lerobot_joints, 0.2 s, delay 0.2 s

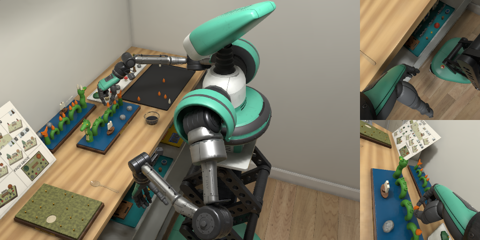R joints 60 37 -55 92 65 -60 -2, 574 -75 108, 6 7 -100, 70 71 10, 3, tips 16 33 125, 16 57 126, 6 45 65, -10 42 58, -21 41 53. L joints -34 45 9 140 45 -95 13, 181 268 -28, -61 10 -78, -74 26 61, 96, tips 15 12 123, 21 -106 124, 4 -106 125, -13 -107 122, -28 -104 102. Torso joints 291. Base. Camera -190 1032 1035, 27 -74 -62, -94 -35 1
{"right_j1.pos": 60.2, "right_j2.pos": 37.1, "right_j3.pos": -55.0, "right_j4.pos": 91.9, "right_j5.pos": 64.9, "right_j6.pos": -59.7, "right_j7.pos": -2.0, "right_grip.pos": 3, "right_thumb_x.pos": 15.6, "right_thumb_y.pos": 33.0, "right_thumb_z.pos": 124.6, "right_index_x.pos": 15.9, "right_index_y.pos": 57.4, "right_index_z.pos": 126.0, "right_middle_x.pos": 6.5, "right_middle_y.pos": 44.7, "right_middle_z.pos": 65.3, "right_ring_x.pos": -9.9, "right_ring_y.pos": 42.0, "right_ring_z.pos": 58.1, "right_little_x.pos": -21.2, "right_little_y.pos": 41.2, "right_little_z.pos": 52.6, "left_j1.pos": -34.3, "left_j2.pos": 44.6, "left_j3.pos": 8.7, "left_j4.pos": 140.1, "left_j5.pos": 44.9, "left_j6.pos": -94.6, "left_j7.pos": 12.9, "left_grip.pos": 100, "left_thumb_x.pos": 15.0, "left_thumb_y.pos": 12.0, "left_thumb_z.pos": 123.1, "left_index_x.pos": 21.1, "left_index_y.pos": -105.7, "left_index_z.pos": 124.2, "left_middle_x.pos": 4.0, "left_middle_y.pos": -106.2, "left_middle_z.pos": 125.3, "left_ring_x.pos": -12.6, "left_ring_y.pos": -106.9, "left_ring_z.pos": 121.5, "left_little_x.pos": -28.1, "left_little_y.pos": -104.4, "left_little_z.pos": 102.2, "t1.pos": 291.1, "forward.pos": 0.0, "left.pos": 0.0, "turn_left.pos": 0.0}

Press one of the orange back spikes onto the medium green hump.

{"right_j1.pos": 62.7, "right_j2.pos": 34.2, "right_j3.pos": -57.1, "right_j4.pos": 88.5, "right_j5.pos": 63.9, "right_j6.pos": -64.2, "right_j7.pos": -1.6, "right_grip.pos": 0, "right_thumb_x.pos": 16.5, "right_thumb_y.pos": 39.3, "right_thumb_z.pos": 123.5, "right_index_x.pos": 16.8, "right_index_y.pos": 52.1, "right_index_z.pos": 124.8, "right_middle_x.pos": 6.5, "right_middle_y.pos": 43.9, "right_middle_z.pos": 66.2, "right_ring_x.pos": -9.9, "right_ring_y.pos": 41.0, "right_ring_z.pos": 60.1, "right_little_x.pos": -20.7, "right_little_y.pos": 40.8, "right_little_z.pos": 53.5, "left_j1.pos": -34.3, "left_j2.pos": 44.6, "left_j3.pos": 8.7, "left_j4.pos": 140.1, "left_j5.pos": 44.9, "left_j6.pos": -94.6, "left_j7.pos": 12.9, "left_grip.pos": 100, "left_thumb_x.pos": 15.0, "left_thumb_y.pos": 12.0, "left_thumb_z.pos": 123.1, "left_index_x.pos": 21.1, "left_index_y.pos": -105.7, "left_index_z.pos": 124.2, "left_middle_x.pos": 3.9, "left_middle_y.pos": -106.2, "left_middle_z.pos": 125.3, "left_ring_x.pos": -12.6, "left_ring_y.pos": -106.9, "left_ring_z.pos": 121.5, "left_little_x.pos": -28.2, "left_little_y.pos": -104.4, "left_little_z.pos": 102.2, "t1.pos": 291.1, "forward.pos": 0.0, "left.pos": 0.2, "turn_left.pos": 0.0}
